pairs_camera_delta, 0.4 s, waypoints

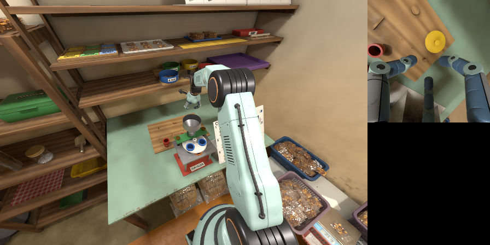R 53 -119 886, -8 44 89, 77 -54 34, 44, tips 0 -32 147, 24 14 146, -26 15 146. Base. Head -24 44. Camera 1576, 0 -72 -70

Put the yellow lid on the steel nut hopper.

position x=+6 y=+22 z=+98 rotation rx=+1.3 ry=+1.3 rz=+0.9 grip=-14 thumb thumb_x=+0 thumb_y=+5 thumb_z=-1 index index_x=-5 index_y=-3 index_z=-1 middle middle_x=+5 middle_y=-3 middle_z=-1 | head pan=+0.1 tilt=+0.0
